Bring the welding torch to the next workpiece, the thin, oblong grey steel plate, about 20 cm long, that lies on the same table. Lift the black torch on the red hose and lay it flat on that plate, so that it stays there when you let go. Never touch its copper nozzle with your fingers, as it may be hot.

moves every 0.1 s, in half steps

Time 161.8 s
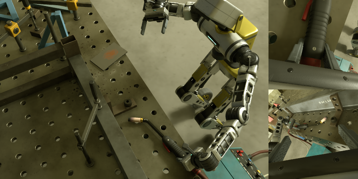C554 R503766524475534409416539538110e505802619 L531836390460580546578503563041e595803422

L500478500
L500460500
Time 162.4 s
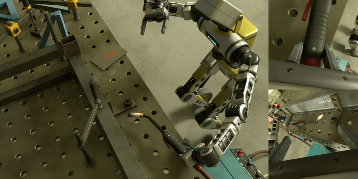C554 R503766523475534409416539538110e505802619 L531823389460580546578503562041e593796422

L503464503
L502480501
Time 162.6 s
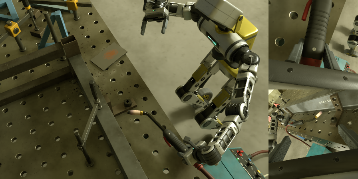C554 R503766523475534409416539538110e505802619 L531820390460580546578503562041e593794422

L502488501
hold
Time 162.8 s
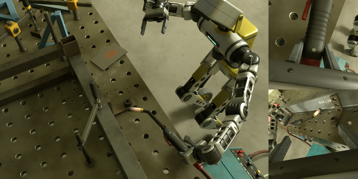C554 R503766523475534409416539538110e505802619 L531819390460580546578503562041e593794422

hold
hold
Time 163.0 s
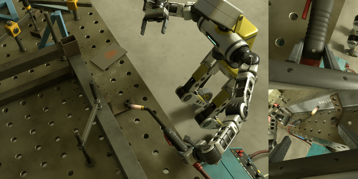C554 R503766523475534409416539538110e505802619 L531819390460580546578503562041e593794422

hold
hold
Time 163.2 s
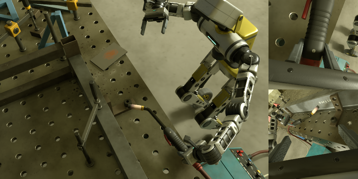C554 R503766523475534409416539538110e505802619 L531819390461580546578503562041e593794422

hold
hold
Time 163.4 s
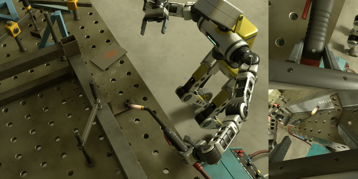C554 R503766523475534409416539538110e505802619 L531819390461580545578503562041e593794422

L500494502
hold
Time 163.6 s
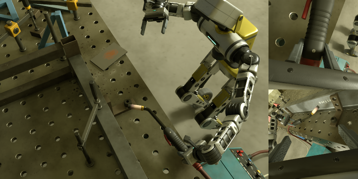C554 R503766523475534409416539538110e505802619 L531819390461580545578503562041e593794422

hold
hold
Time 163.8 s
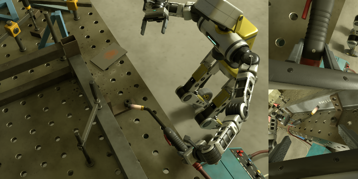C554 R503766523475534409416539538110e505802619 L531819390461580545578503562041e593794422

hold
hold
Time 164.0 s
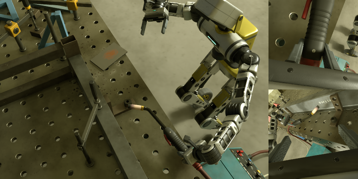C554 R503766523475534409416539538110e505802619 L531819390461580545578503562041e593794422

hold
L496494516
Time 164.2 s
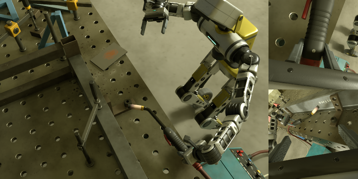C554 R503766523475534409416539538110e505802619 L531819390461580545578503562041e593794422

L487494532
L476496551e521536495
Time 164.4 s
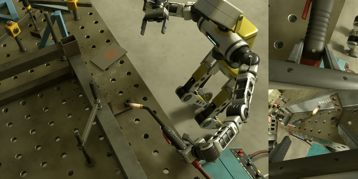C554 R503766523475534409416539538110e505802619 L530819393461580545578503563041e595798421

L466496570
L460496588
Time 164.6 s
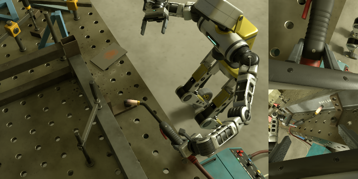C554 R503766523475534409416539538110e505802619 L526820400461580545578503563041e597802421

L455496598
L452496603
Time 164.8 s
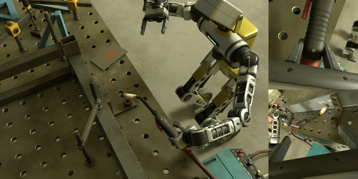C554 R503766523475534409416539538110e505802619 L521820410460580545578503563041e598807421

L450496603
L450494603
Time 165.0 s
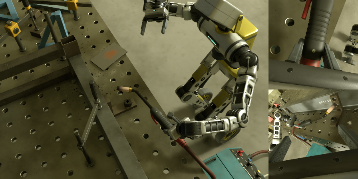C554 R503766523475534409416539538110e505802619 L516820421460580545578503563041e596810423

L451494601
L451494601
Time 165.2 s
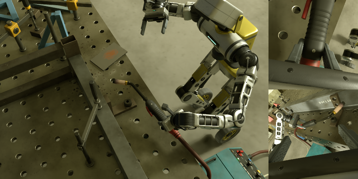C554 R503766523475534409416539538110e505802619 L511820432461580545578503563041e592812425

L451494601503500503500
L450494603505500505500e465512523
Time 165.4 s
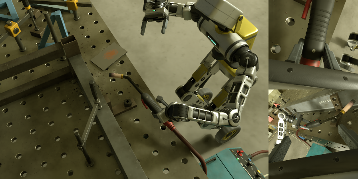C554 R503766523475534409416539538110e505802619 L505820443460580545578503563041e588814427

L450494603506500507500
L450494603506500507500
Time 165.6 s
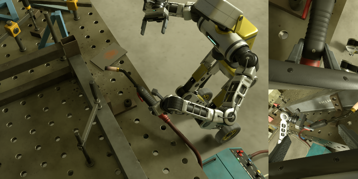C554 R503766523475534409416539538110e505802619 L500821454458578547577504563041e584815430

L449494602508498506500
L449496602508498506500
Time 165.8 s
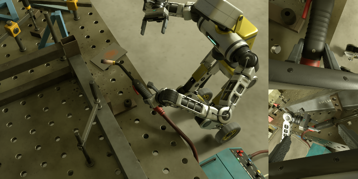C554 R503766524475534409416539538110e505802619 L494821465456576548577503564041e579817434

L451494601508498508500
L452494603508498508500
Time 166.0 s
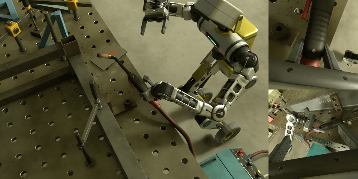C554 R503766524475534409416539538110e505802619 L488821476454574549576504565041e574818439

L450494603511498510500
L448494604511498510500
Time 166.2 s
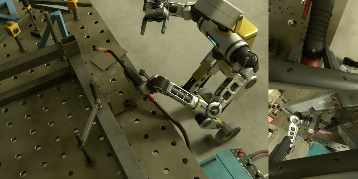C554 R503766524475534409416539538110e505802619 L483821487452572551575504566041e570819444

L450494603511498510500
L450494603509498510500e460498555
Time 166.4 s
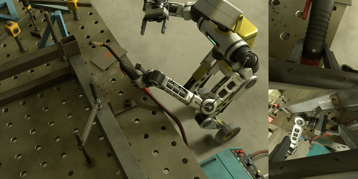C554 R503766524475534409416539538110e505802619 L477821498450569552574503567041e565819450

L450494603509498510500e463494557
L449494602511498510500e462494563
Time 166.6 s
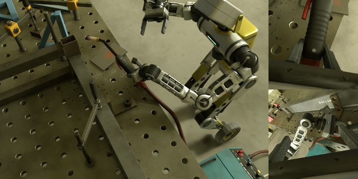C554 R503766524475534409416539538110e505801619 L472821509447566553573504568041e561818456

L450496603511498510500e464496571
L449494602508498508500e465488575
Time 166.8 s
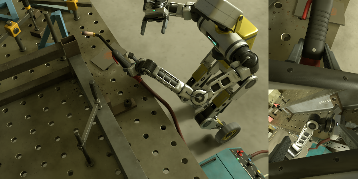C554 R503766524475534409416539538110e505802620 L466822520445563555573503569041e557818464

L450492603508498508500e468480578
L451496601508498508500e471476582
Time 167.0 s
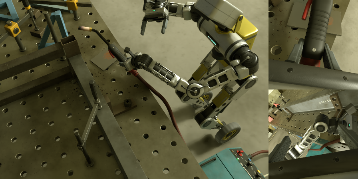C554 R503766524475534409416539538110e505801619 L461822531444561556572503569041e553815473

L453502599508498508500e476474584
L458518587
